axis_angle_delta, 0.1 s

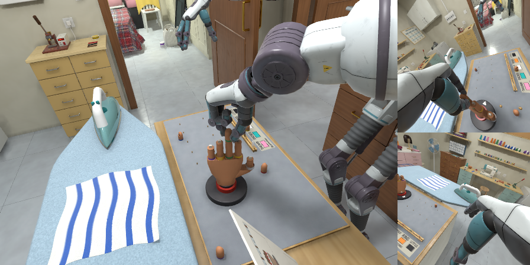R 662 -364 267, -6 25 -97, 97 24 0, 119, tips 21 -14 152, 30 130 154, 6 130 154. L 730 209 214, 2 -6 -100, -58 81 -6, 3, tips 23 -42 153, 25 -73 155, 9 -56 79. Camera 872 661 573, -13 -79 -60, -97 22 -10

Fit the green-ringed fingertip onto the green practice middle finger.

right position: 0.0 0.0 0.0; thumb: 0.0 0.0 0.0; index: 0.0 0.0 0.0; middle: 0.0 0.0 0.0
left position: -0.1 0.0 -0.2; rotation: -0.65 0.48 -0.59 0.4; gripper: 0.0; thumb: 0.3 -2.1 -0.7; index: 0.3 2.1 -0.8; middle: 0.0 0.0 0.0
